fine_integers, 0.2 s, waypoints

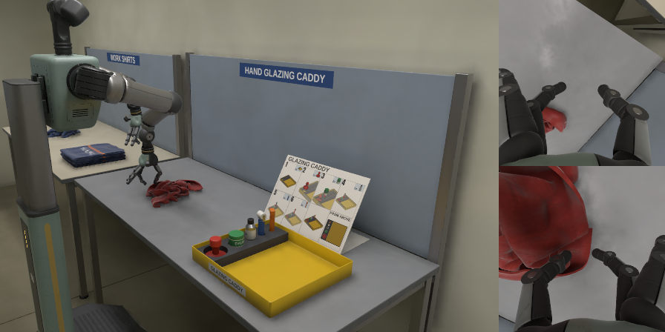R 412 75 70, 0 0 -100, -91 41 0, 31, tips 0 -25 145, 23 103 129, 0 24 146, -23 103 129. L 539 402 201, 17 0 -99, 93 33 16, 50, tips 0 35 145, 23 -101 131, 0 -33 147, -23 -101 131. Base. Camera -455 -1751 772, 61 74 -30, 77 -63 1
41177,7534,6981,17079,-26367,67,3134,0,-2537,14488,2303,10293,12879,0,2367,14639,-2303,10252,12912,53918,40249,20074,17287,24475,1474,4998,0,3506,14488,2303,-10059,13101,0,-3263,14689,-2303,-10059,13101,0,0,0

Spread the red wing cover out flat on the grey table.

40560,7633,5597,19305,-24770,69,3077,0,-2500,14491,2303,10316,12844,0,2340,14643,-2303,10243,12921,53917,40245,20075,17285,24474,1469,5003,0,3462,14483,2303,-10354,12810,0,-3299,14695,-2303,-10354,12810,8,-17,0
